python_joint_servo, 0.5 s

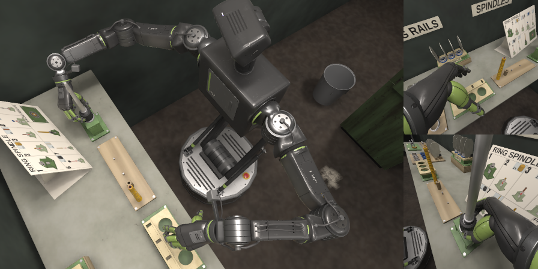R joints 64 57 -59 60 119 -77 -34, 527 -348 937, -29 40 -87, 80 60 2, 39, tips 15 18 124, 24 73 125, 7 72 125, -10 40 63, -21 39 57. L joints 86 77 -68 111 101 -63 32, 457 267 1090, -8 -43 -90, -98 18 0, 96, tips 15 12 123, 21 -106 124, 4 -106 125, -13 -107 122, -28 -104 102. Torso joints 414. Base. Camera 513 366 2005, -28 -30 -91, -80 60 5
right.servo_j([1.121, 0.995, -1.029, 1.043, 2.076, -1.339, -0.588])
right.gripper.move(0.039)
right.move_thumb(0.015, 0.018, 0.124)
right.move_index(0.024, 0.073, 0.125)
right.move_middle(0.007, 0.072, 0.125)
right.move_ring(-0.010, 0.040, 0.063)
right.move_little(-0.021, 0.039, 0.057)
left.servo_j([1.500, 1.349, -1.193, 1.938, 1.756, -1.098, 0.560])
left.gripper.move(0.096)
left.move_thumb(0.015, 0.012, 0.123)
left.move_index(0.021, -0.106, 0.124)
left.move_middle(0.004, -0.106, 0.125)
left.move_ring(-0.013, -0.107, 0.122)
left.move_little(-0.028, -0.104, 0.102)
torso.move(0.414)
base.move(0.000, 0.000, 0.000)

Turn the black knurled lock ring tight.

right.servo_j([1.049, 1.329, -1.181, 1.663, 1.659, -0.671, 0.443])
right.gripper.move(0.024)
right.move_thumb(0.016, 0.036, 0.120)
right.move_index(0.023, 0.061, 0.123)
right.move_middle(0.006, 0.062, 0.122)
right.move_ring(-0.010, 0.041, 0.057)
right.move_little(-0.021, 0.041, 0.053)
left.servo_j([1.501, 1.346, -1.193, 1.934, 1.756, -1.101, 0.560])
torso.move(0.413)
